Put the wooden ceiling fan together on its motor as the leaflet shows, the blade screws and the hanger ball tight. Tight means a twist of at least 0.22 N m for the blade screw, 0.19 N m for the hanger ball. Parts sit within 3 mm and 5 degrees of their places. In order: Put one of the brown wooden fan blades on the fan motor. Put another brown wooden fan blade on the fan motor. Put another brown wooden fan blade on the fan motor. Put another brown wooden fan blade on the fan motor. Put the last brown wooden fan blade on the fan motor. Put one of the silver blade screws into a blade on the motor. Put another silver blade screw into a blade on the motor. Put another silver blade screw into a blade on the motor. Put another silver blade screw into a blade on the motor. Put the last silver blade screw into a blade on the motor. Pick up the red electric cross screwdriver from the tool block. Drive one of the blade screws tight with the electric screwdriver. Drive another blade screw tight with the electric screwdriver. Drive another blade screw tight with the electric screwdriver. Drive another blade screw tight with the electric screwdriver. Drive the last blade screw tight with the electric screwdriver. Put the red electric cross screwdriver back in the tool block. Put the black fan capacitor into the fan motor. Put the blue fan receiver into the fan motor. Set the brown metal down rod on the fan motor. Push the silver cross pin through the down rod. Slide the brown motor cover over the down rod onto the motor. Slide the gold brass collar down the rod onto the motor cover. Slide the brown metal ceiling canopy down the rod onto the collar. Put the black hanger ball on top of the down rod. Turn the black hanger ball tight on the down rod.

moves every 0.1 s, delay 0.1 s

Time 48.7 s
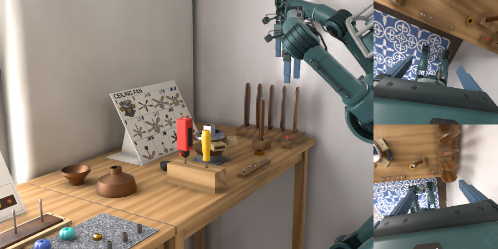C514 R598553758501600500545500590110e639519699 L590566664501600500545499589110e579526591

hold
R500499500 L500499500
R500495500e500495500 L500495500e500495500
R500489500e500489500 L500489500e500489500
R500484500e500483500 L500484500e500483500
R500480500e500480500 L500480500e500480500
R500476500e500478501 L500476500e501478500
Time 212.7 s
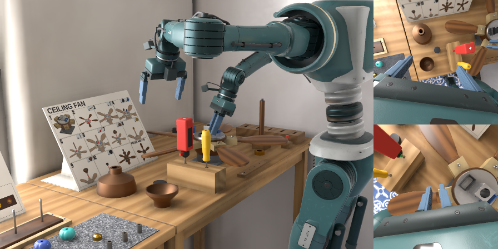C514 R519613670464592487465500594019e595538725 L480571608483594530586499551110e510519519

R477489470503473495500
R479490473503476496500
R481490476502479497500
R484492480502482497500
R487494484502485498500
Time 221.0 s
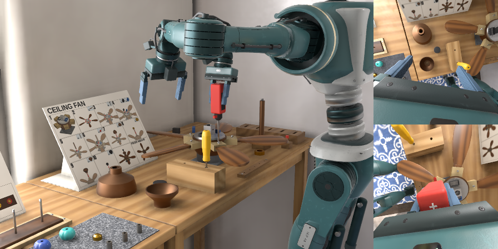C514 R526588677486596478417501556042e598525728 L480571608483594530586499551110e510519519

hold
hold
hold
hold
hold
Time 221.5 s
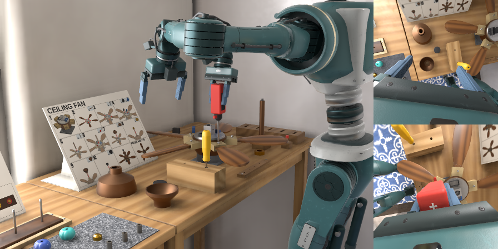C514 R526588677486596478417501556042e598525728 L480571608483594530586499551110e510519519

hold
hold
hold
R500506500
hold
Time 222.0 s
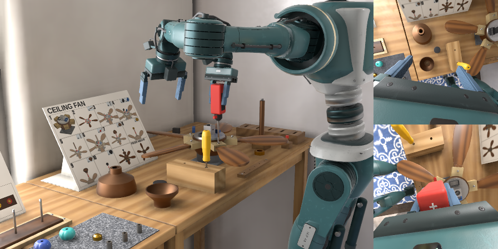C514 R526588677486596478417501556042e598525728 L480571608483594530586499551110e510519519

hold
hold
hold
hold
R500506500
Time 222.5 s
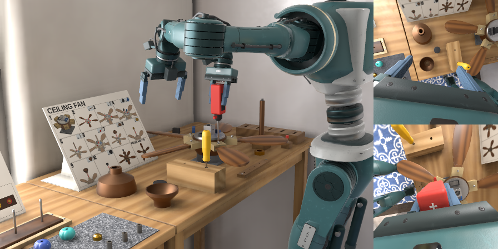C514 R526588677486596478417501556042e598525728 L480571608483594530586499551110e510519519

hold
hold
hold
hold
hold
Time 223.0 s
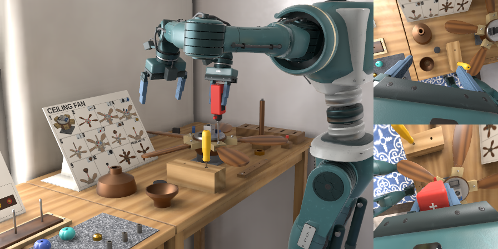C514 R526588677486596478417501556042e598525728 L480571608483594530586499551110e510519519

hold
R500506500
hold
hold
hold
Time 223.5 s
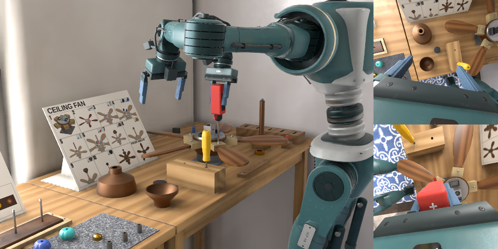C514 R526588677486596477416501554042e598525728 L480571608483594530586499551110e510519519

hold
hold
hold
hold
R500507500
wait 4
R500505500500501501500
R500500500500499501500
R499488501
R497473501
R487460503500501500500e493479496
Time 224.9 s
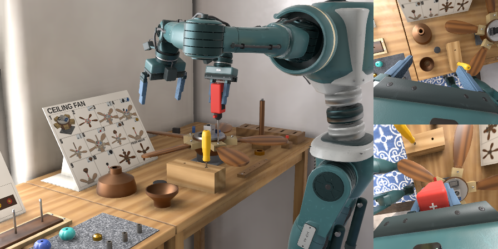C514 R526585678485596477416500554042e599525728 L480571608483594530586499551110e510520519

R475461505e484478490
R464470511500501500500
R460484516501502500500
R463503515
R470522510
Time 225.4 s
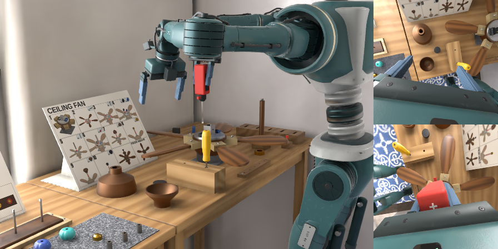C514 R510571683486596478417500556042e590517723 L480571608483594530586499551110e510519519

R479528506
R486524503
R493514501
hold
hold
